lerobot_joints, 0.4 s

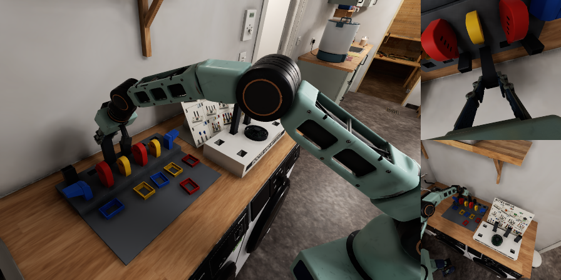R joints -49 58 -6 56 -7 27 17, 627 583 151, 52 38 -77, -59 81 0, 33. Torso joints 425. Base. Camera -52 450 604, 76 -29 -58, -29 -95 9
{"j1.pos": -49.2, "j2.pos": 58.2, "j3.pos": -5.5, "j4.pos": 55.9, "j5.pos": -6.7, "j6.pos": 27.1, "j7.pos": 16.8, "grip.pos": 24, "t1.pos": 425.0, "forward.pos": 0.0, "left.pos": 0.0, "turn_left.pos": 0.0}

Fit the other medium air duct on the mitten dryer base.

{"j1.pos": -47.7, "j2.pos": 52.1, "j3.pos": -4.2, "j4.pos": 56.0, "j5.pos": -6.3, "j6.pos": 32.9, "j7.pos": 14.4, "grip.pos": 1, "t1.pos": 425.1, "forward.pos": -0.1, "left.pos": -0.1, "turn_left.pos": 0.0}
